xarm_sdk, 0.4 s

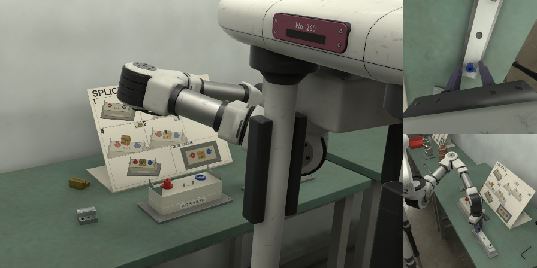R 566 -147 59, 9 -11 -99, -81 -58 -1, 38. Base. Camera -458 577 595, 84 -43 -33, -45 -89 2
arm.set_servo_cartesian([565.7, -146.7, 58.7, -179.5, -8.2, -54.4])
arm.set_gripper_position(296)
base.move(0.0, 0.0, 0.0)

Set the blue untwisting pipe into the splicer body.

arm.set_servo_cartesian([565.7, -146.8, 58.7, -179.5, -8.2, -54.4])
arm.set_gripper_position(14)
base.move(0.0, -0.1, 0.0)
